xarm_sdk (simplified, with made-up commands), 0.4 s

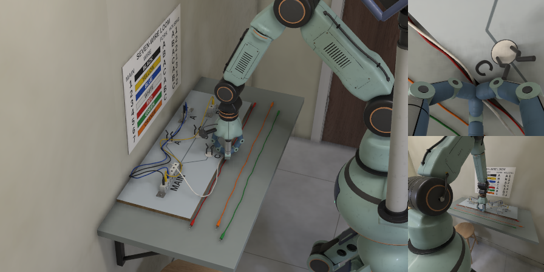R 423 -17 15, -1 0 -100, 33 -94 -1, 0, tips 0 -8 134, 6 4 135, -7 4 134. Base. Camera -9 1444 1254, 26 -75 -61, -94 -34 2
arm.set_servo_cartesian([422.7, -16.9, 14.9, -179.7, 0.5, 19.6])
arm.set_gripper_position(0)
arm.move_thumb(0.0, -8.1, 134.3)
arm.move_index(6.4, 4.2, 134.6)
arm.move_middle(-6.7, 3.7, 134.1)
base.move(0.0, 0.0, 0.0)

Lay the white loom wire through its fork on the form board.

arm.set_servo_cartesian([425.5, -21.4, 66.3, -179.7, 0.5, 19.6])
arm.move_thumb(0.0, -2.4, 130.7)
arm.move_index(-0.4, 0.2, 130.0)
arm.move_middle(-1.2, 0.9, 129.8)
